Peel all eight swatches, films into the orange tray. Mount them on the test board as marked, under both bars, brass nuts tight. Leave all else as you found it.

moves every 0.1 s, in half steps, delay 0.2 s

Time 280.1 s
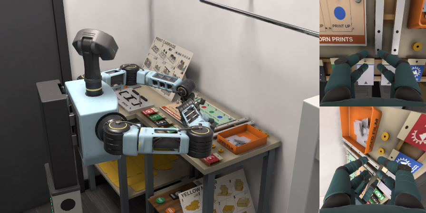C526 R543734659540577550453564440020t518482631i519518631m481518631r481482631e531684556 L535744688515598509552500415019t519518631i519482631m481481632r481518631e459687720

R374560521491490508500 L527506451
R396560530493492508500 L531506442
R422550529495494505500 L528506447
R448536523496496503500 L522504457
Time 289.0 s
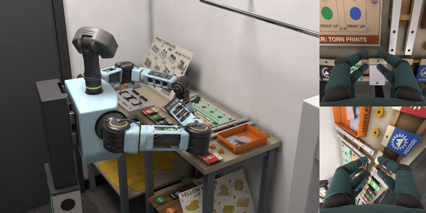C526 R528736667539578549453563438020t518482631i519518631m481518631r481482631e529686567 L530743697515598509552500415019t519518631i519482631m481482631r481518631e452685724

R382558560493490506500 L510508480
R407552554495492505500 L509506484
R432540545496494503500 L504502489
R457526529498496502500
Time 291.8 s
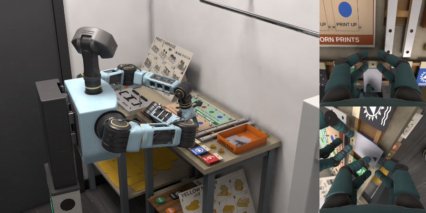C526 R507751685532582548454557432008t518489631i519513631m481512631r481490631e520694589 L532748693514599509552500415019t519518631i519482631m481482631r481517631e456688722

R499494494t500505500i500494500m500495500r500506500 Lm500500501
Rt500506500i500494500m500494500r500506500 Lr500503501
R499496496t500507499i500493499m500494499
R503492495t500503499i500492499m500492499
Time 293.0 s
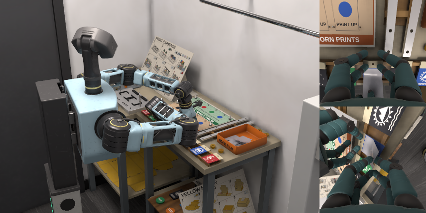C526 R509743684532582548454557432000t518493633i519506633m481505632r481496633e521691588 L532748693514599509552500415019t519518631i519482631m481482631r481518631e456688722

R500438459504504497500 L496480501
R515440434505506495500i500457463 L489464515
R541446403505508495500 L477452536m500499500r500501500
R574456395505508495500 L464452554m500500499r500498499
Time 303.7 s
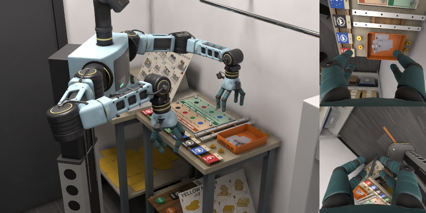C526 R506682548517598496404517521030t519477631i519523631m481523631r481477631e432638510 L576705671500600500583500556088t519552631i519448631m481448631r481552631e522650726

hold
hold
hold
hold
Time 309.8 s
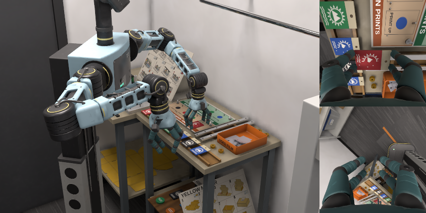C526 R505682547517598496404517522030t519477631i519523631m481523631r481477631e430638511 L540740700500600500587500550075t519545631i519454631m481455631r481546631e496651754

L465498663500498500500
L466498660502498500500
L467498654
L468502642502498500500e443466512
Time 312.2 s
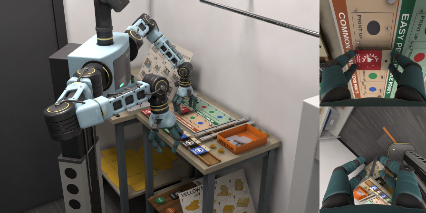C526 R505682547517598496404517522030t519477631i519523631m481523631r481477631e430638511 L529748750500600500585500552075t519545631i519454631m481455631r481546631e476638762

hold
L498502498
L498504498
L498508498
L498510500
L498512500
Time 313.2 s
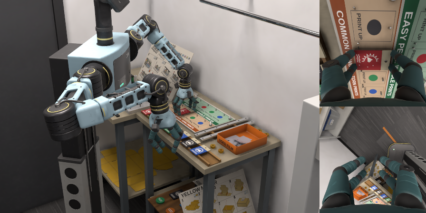C526 R505682547517598496404517522030t519477631i519523631m481523631r481477631e430638511 L529751750500600500585500552075t519545631i519454631m481455631r481546631e478639761

Lt500493500i500512500m500512500r500487500
Lt500498500i500504500m500504500r500496500
Lt500501500i500499500m500499500r500501500
Lt500503500i500497500m500497500r500503500
Lt500505500i500495500m500495500r500505500
Lt500506500i500494500m500494500r500505500
Lt500504500
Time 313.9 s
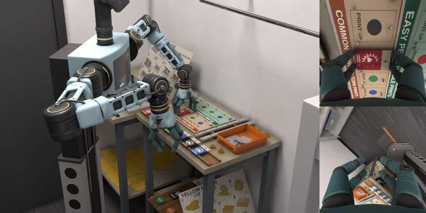C526 R505682547517598496404517522030t519477631i519523631m481523631r481477631e430638511 L529751750500600500585500552081t519549631i519452631m481452631r481549631e478639761

Lt500501500i500498500m500498500r500502500
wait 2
L498496498
L498478498
L493458495
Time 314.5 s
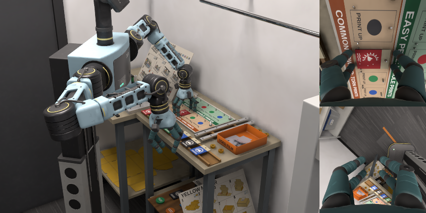C526 R505682547517598496404517522030t519477631i519523631m481523631r481477631e430638511 L529751750500600500585500552088t519552631i519448631m481448631r481552631e478639761

L475448477500502500500
L454452455498504500500
L428468429498506500500
L412482410498508500500
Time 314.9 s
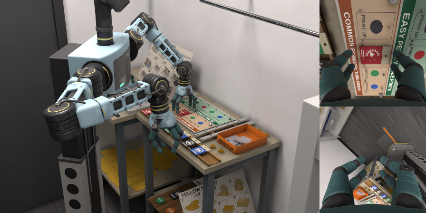C526 R505682547517598496404517522030t519477631i519523631m481523631r481477631e430638511 L526744747500600500586500551088t519552631i519448631m481448631r481552631e473635762

L401494398500510500500e472482502
L399500397500510500500
L409504407498508500500
L422510422498506500500
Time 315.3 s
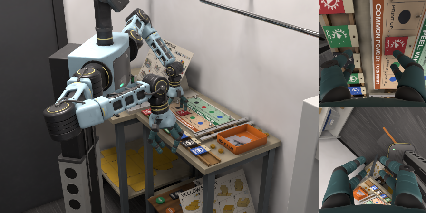C526 R505682547517598496404517522030t519477631i519523631m481523631r481477631e431638511 L511742732501600501588499547088t519552631i519448631m481448631r481552631e468631762

L446520446
L469528470
L485524487
hold
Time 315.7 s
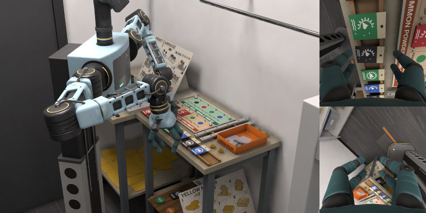C526 R505682547517598496404517522030t519477631i519523631m481523631r481477631e431638511 L501744722501600500590499545088t519552631i519448631m481448631r481552631e469632762

hold
hold
hold
L498510500
L498522500
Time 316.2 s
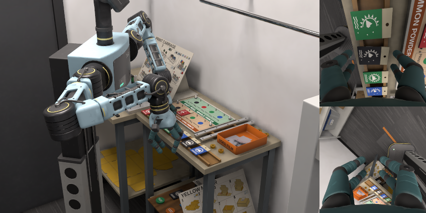C526 R505682547517598496404517522030t519477631i519523631m481523631r481477631e431638511 L500747720500600500590500544088t519552631i519448631m481448631r481552631e471634762

L498528500
L498526500
L498518498
hold
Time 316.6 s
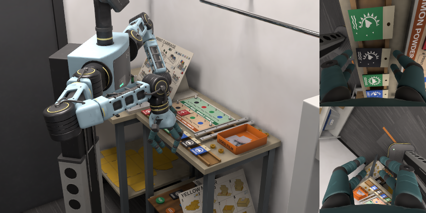C526 R505682547517598496404517522030t519477631i519523631m481523631r481477631e430638511 L500750720500600500590500544088t519552631i519448631m481448631r481552631e473636762

hold
hold
hold
Lt500489500i500511500m500512500r500488500
Lt500488500
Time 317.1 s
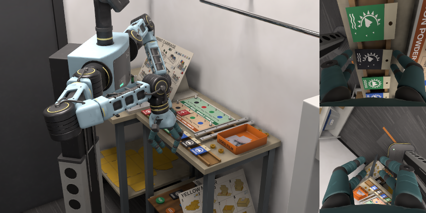C526 R505682547517598496404517522030t519477631i519523631m481523631r481477631e431638511 L500752720500600500590500544088t519552631i519448631m481448631r481552631e475638762

Lt500489500i500511500m500512500r500488500
Lt500499500i500502500m500502500r500497500
Lt500495500i500509500m500508500r500490500
Lt500490500i500517500m500516500r500483500
L496488501t500488500i500518500m500517500r500482500
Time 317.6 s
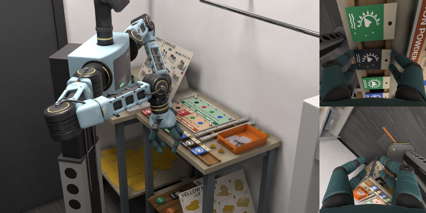C526 R505682547517598496404517522030t519477631i519523631m481523631r481477631e431638511 L500752720500600500590500545076t519546631i519454631m481455631r481547631e475638762

L498468500r500482500
L502450512i500516500
L512444528500498500500
L525454560i500517500
L540472592500494500500
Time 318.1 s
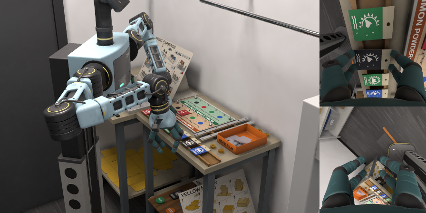C526 R505682547517598496404517522030t519477631i519523631m481523631r481477631e431638511 L500748721500600500589500545075t519545631i519454631m481455631r481546631e472635762

L551488618500494500500e473478498
L559496633500492500500e484490499
L559498635500492500500e494500499
L559498633500492500500e504508501
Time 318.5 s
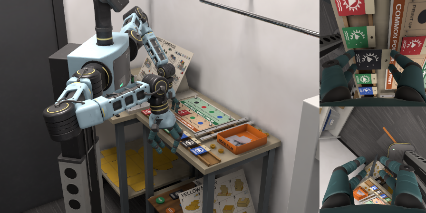C526 R505682547517598496404517522030t519477631i519523631m481523631r481477631e430638511 L507742736500600500588500547075t519545631i519454631m481455631r481546631e465628762

L551504618502494498500
L543512597502494498500
L529524570
L517532541
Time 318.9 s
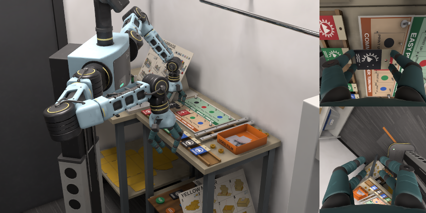C526 R505682547517598496404517522030t519477631i519523631m481523631r481477631e431638511 L515742755499600499586501551075t519545631i519454631m481455631r481546631e466629762

L506530521
L502520508
hold
hold
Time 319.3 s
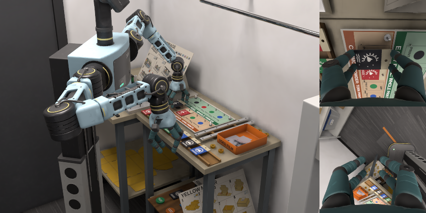C526 R505682547517598496404517522030t519477631i519523631m481523631r481477631e431638511 L519747765500600499585500552075t519545631i519454631m481455631r481546631e471634762

hold
hold
hold
hold
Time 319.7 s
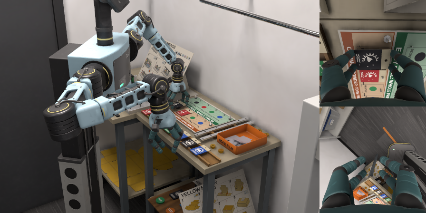C526 R505682547517598496404517522030t519477631i519523631m481523631r481477631e431638511 L519748765500600500585500552075t519545631i519454631m481455631r481546631e471634762

L498500498500502500500
L498502500500504500500
L500506500
L500508500
L500512498500502500500
L498512498
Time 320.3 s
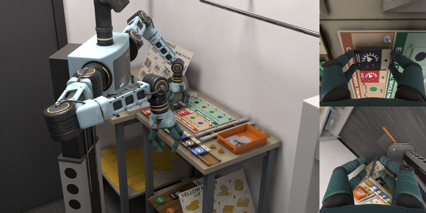C526 R505682547517598496404517522030t519477631i519523631m481523631r481477631e431638511 L520748765500600500586500551075t519545631i519454631m481455631r481546631e471634762

L498510500
hold
hold
hold
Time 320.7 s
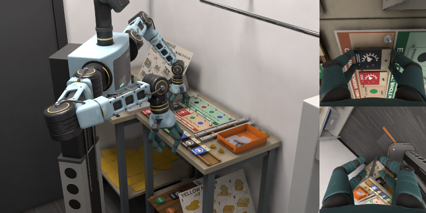C526 R505682547517598496404517522030t519477631i519523631m481523631r481477631e431638511 L520751765500600500587500550075t519545631i519454631m481455631r481546631e472635762

Lt500492500i500513500m500513500r500487500
Lt500497500i500504500m500504500r500496500
Lt500501500i500499500m500499500r500501500
L498498498t500503500i500497500m500497500r500503500
Lt500505500i500495500m500495500r500505500
Lt500507500i500494500m500494500r500506500
Lt500504500i500497500m500496500r500504500
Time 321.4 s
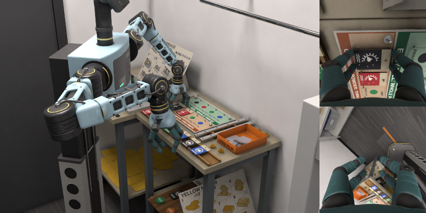C526 R505682547517598496404517522030t519477631i519523631m481523631r481477631e431638511 L520751765500600500587500550081t519548631i519451631m481452631r481549631e473635762

Lr500501500
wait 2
L498496500
L496478499
L491460498
L470448492
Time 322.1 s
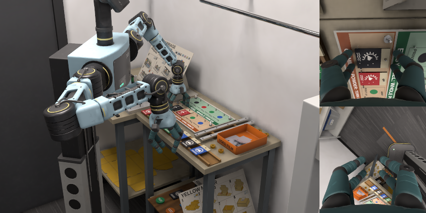C526 R505682547517598496404517522030t519477631i519523631m481523631r481477631e431638511 L520751765500600500587500550088t519552631i519447631m481448631r481552631e472635762

L441452482
L404468473e433448494
L380482466500498500500
L367494461
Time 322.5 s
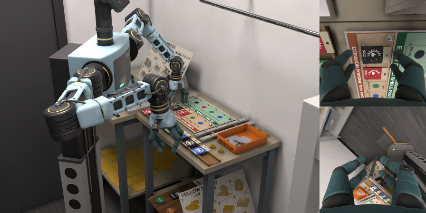C526 R505682547517598496404517522030t519477631i519523631m481523631r481477631e431638511 L514743763500600500587500550088t519552631i519447631m481448631r481552631e464628762

L365498459498498500500
L378504462
L397512468e467480491
L430522478
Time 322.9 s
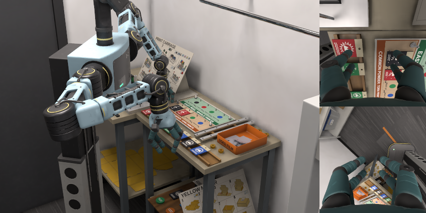C526 R505682547517598496404517522030t519477631i519523631m481523631r481477631e431638511 L493742757501600501586499551088t519552631i519447631m481448631r481552631e455619759

L459530488
L482524494
L493514497
hold
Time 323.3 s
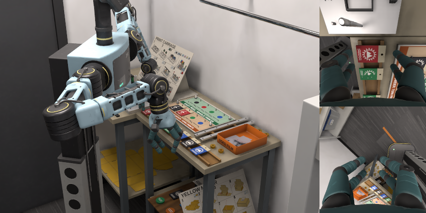C526 R505682547517598496404517522030t519477631i519523631m481523631r481477631e430638511 L482745753500600500586500551088t519552631i519447631m481448631r481552631e453620759

hold
hold
L498510500500498500500
L500522500
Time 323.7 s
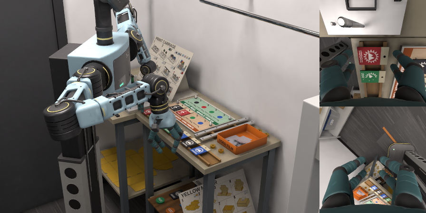C526 R505682547517598496404517522030t519477631i519523631m481523631r481477631e430638511 L482747753500600500586500551088t519552631i519447631m481448631r481552631e453621759

L500528500500498500500
L500526500
hold
L498508498
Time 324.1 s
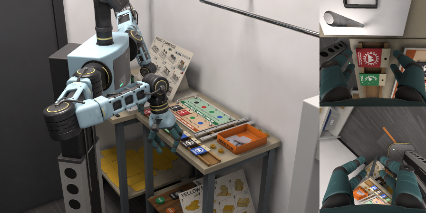C526 R505682547517598496404517522030t519477631i519523631m481523631r481477631e430638511 L482750753500600500586500552088t519552631i519447631m481448631r481552631e455623760

hold
hold
hold
Lt500494500i500505500m500505500r500494500
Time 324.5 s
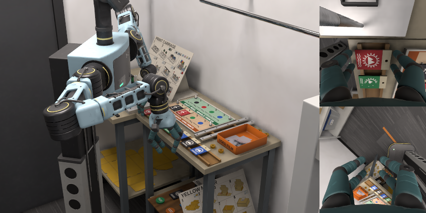C526 R505682547517598496404517522030t519477631i519523631m481523631r481477631e430638511 L482752753500600500586500552088t519552631i519447631m481448631r481552631e456625761

Lt500488500i500511500m500511500r500488500
Lt500488500i500511500m500511500r500488500
Lt500500499i500504500m500510500r500495500
Lt500497500i500506500m500505500r500495500
Lt500492500i500513500m500512500r500488500
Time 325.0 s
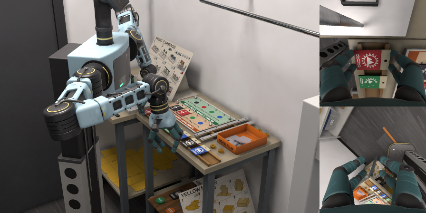C526 R505682547517598496404517522030t519477631i519523631m481523631r481477631e430638511 L482752753500600500586500552077t519546631i519452631m481454631r481546631e456625761

L500496500t500487500i500518500m500517500r500481500
L500474500
L506452501m500518500
L532444506i500518500
L566450511r500483499
L608468518
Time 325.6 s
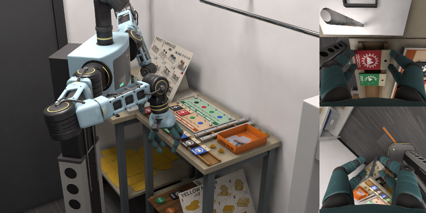C526 R505682547517598496404517522030t519477631i519523631m481523631r481477631e431638511 L482747753500600500585500552075t519544631i519453631m481454631r481545631e454620759

L642484523e548538514
L663496525e561560518
L669500526e573572515
L669498526
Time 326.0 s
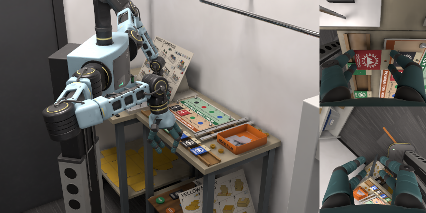C526 R505682547517598496404518522030t519477631i519523631m481523631r481477631e430638511 L500742757499600500586501552075t519544631i519453631m481454631r481545631e460624761

L669498526
L667498524
L662500523
L643506521
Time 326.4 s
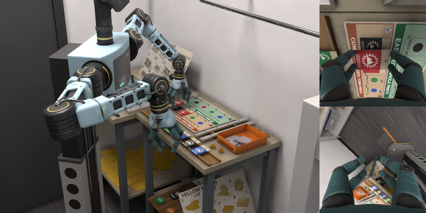C526 R505682547517598496404517522030t519477631i519523631m481523631r481477631e430638511 L528742762499600499586501552075t519544631i519453631m481454631r481545631e475636762

L618514518
L578528512
L542534507
L515530505
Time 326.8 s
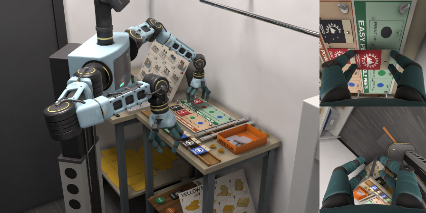C526 R505682547517598496404517522030t519477631i519523631m481523631r481477631e430638511 L551744765499600498586502552075t519544631i519453631m481454631r481545631e490646758

hold
hold
hold
hold
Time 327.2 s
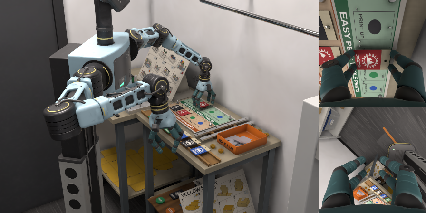C526 R505682547517598496404517522030t519477631i519523631m481523631r481477631e430638511 L555748766499600499585501552075t519544631i519453631m481454631r481545631e493649756

hold
L500500500
L500504502500502500500
L500508502
L498510500
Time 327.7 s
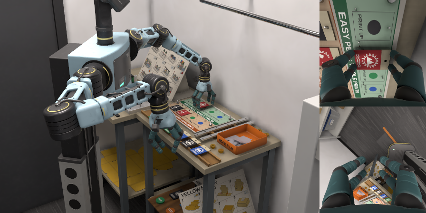C526 R505682547517598496404517522030t519477631i519523631m481523631r481477631e430638511 L555748766500600500586500552075t519544631i519453631m481454631r481545631e493649756

L498510498
L498510498
L498508500
L498504500
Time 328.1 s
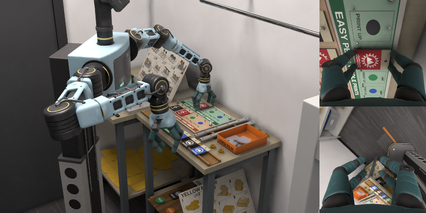C526 R505682547517598496404517522030t519477631i519523631m481523631r481477631e430638511 L555750766500600500586500551075t519544631i519453631m481454631r481545631e494651755

hold
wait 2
Lt500494500i500509500m500509500r500491500
Lt500501500i500501500m500501500r500501500
Lt500502500i500498500m500498500r500502500
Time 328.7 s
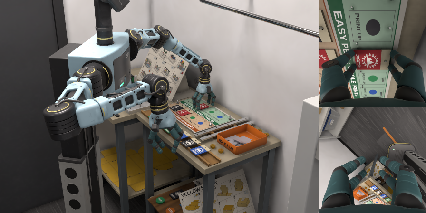C526 R505682547517598496404517522030t519477631i519523631m481523631r481477631e430638511 L555751766500600500586500551077t519545631i519452631m481453631r481546631e494651755

Lt500504500i500496500m500496500r500504500
Lt500507500i500494500m500494500r500506500
Li500494500m500494500r500507500
Li500499500m500497500r500507500
Lt500501500r500505500
hold
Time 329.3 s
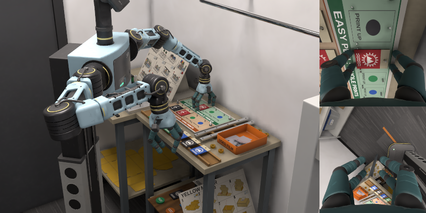C526 R505682547517598496404517522030t519477631i519523631m481523631r481477631e430638511 L555751766500600500586500551089t519552631i519447631m481447631r481551631e494651755

hold
L498486498r500500499
L497464496
L490448480m500501500r500499500
L475448448r500498500
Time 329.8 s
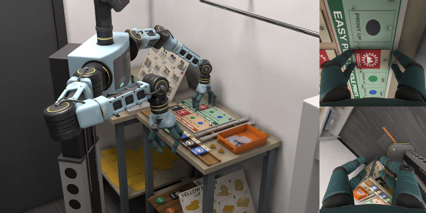C526 R505682547517598496404517522030t519477631i519523631m481523631r481477631e430638511 L555751766500600500586500551089t519553631i519448631m481447631r481554631e494651755

L459460413
L444478381
L436490362
L432496353
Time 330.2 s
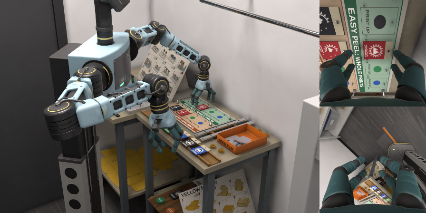C526 R505682547517598496404517522030t519477631i519523631m481523631r481477631e430638511 L553743760500600500586500551088t519553631i519448631m481448631r481553631e489645758

L432498351
L432498351498498500500
L432500351
L432500351
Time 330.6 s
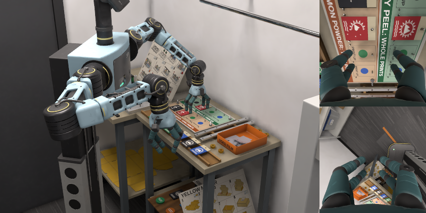C526 R505682547517598496404517522030t519477631i519523631m481523631r481477631e430638511 L542742734501600501586499551088t519553631i519448631m481448631r481552631e485643760

L432500353
L432498353
L436500362e553544470
L443504377
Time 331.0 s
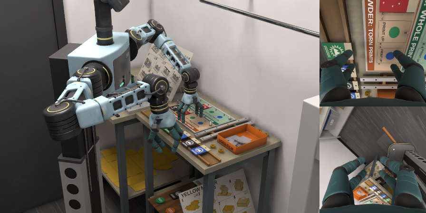C526 R505682547517598496404517522030t519477631i519523631m481523631r481477631e430638511 L531742709501600501585499552088t519553631i519448631m481448631r481552631e489647758

L456514407
L471526441
L483528469
L491520488
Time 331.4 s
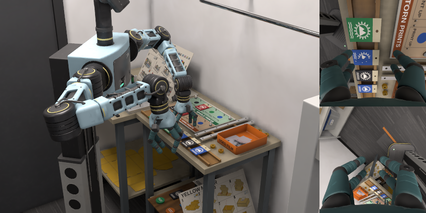C526 R505682547517598496404517522030t519477631i519523631m481523631r481477631e430638511 L523743690500600500585499552088t519553631i519448631m481448631r481552631e497654752

hold
hold
hold
hold
